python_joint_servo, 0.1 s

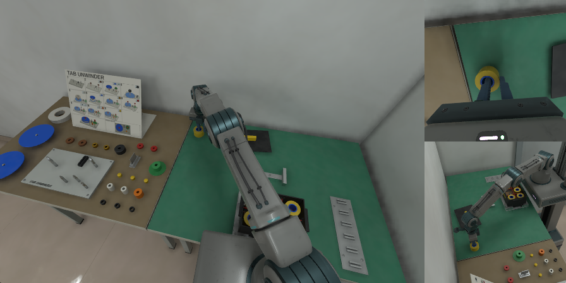R joints -32 74 -13 41 14 65 26, 687 333 843, 0 1 -100, -6 -100 -1, 19. Torso joints 563. Base. Camera 0 163 1571, 64 11 -76, 17 -99 0
arm.servo_j([-0.562, 1.300, -0.225, 0.720, 0.246, 1.134, 0.458])
arm.gripper.move(0.019)
torso.move(0.563)
base.move(0.000, 0.000, 0.000)

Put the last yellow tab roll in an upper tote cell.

arm.servo_j([-0.564, 1.259, -0.226, 0.747, 0.243, 1.147, 0.456])
arm.gripper.move(0.018)
